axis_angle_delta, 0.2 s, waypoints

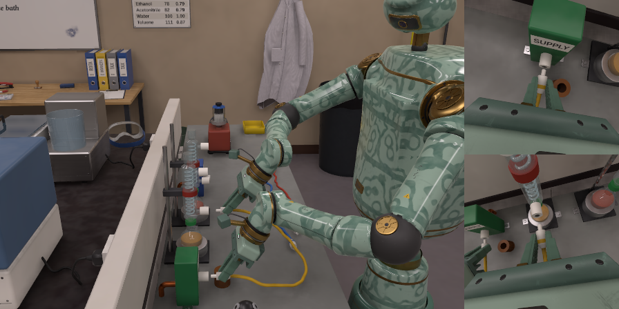R 518 13 144, 62 -1 -78, 0 -100 1, 16. L 534 203 68, 53 0 -85, -2 -100 -1, 16. Base. Camera 553 1061 711, -4 -93 -36, -100 5 0

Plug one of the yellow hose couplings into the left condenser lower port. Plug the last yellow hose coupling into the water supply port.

right position: 0.0 0.0 0.0; gripper: 0.0
left position: 0.6 0.0 0.0; gripper: 0.0
base: 0.0 0.0 0.0
